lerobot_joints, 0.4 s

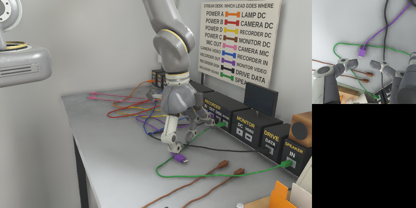R joints 10 52 -45 118 -98 -39 70, 384 -374 908, 6 -11 -99, 97 25 3, 30, tips 0 -27 158, 30 125 157, 0 26 160, -30 125 157. Torso joints 879. Base. Camera -112 -824 1267, 62 71 -34, 75 -66 0
{"j1.pos": 9.7, "j2.pos": 52.5, "j3.pos": -45.2, "j4.pos": 118.2, "j5.pos": -97.8, "j6.pos": -38.7, "j7.pos": 70.0, "grip.pos": 20, "thumb_x.pos": 0.0, "thumb_y.pos": -27.4, "thumb_z.pos": 157.8, "index_x.pos": 30.3, "index_y.pos": 124.7, "index_z.pos": 156.9, "middle_x.pos": 0.0, "middle_y.pos": 25.6, "middle_z.pos": 160.0, "ring_x.pos": -30.3, "ring_y.pos": 124.7, "ring_z.pos": 157.0, "t1.pos": 879.3, "forward.pos": 0.0, "left.pos": 0.0, "turn_left.pos": 0.0}

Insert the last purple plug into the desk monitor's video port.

{"j1.pos": 10.5, "j2.pos": 54.9, "j3.pos": -41.7, "j4.pos": 119.6, "j5.pos": -92.4, "j6.pos": -34.8, "j7.pos": 68.7, "grip.pos": 20, "thumb_x.pos": 0.0, "thumb_y.pos": -27.9, "thumb_z.pos": 158.3, "index_x.pos": 30.3, "index_y.pos": 124.6, "index_z.pos": 157.0, "middle_x.pos": 0.0, "middle_y.pos": 26.0, "middle_z.pos": 160.6, "ring_x.pos": -30.3, "ring_y.pos": 124.8, "ring_z.pos": 156.9, "t1.pos": 879.3, "forward.pos": 0.1, "left.pos": 0.0, "turn_left.pos": 0.0}
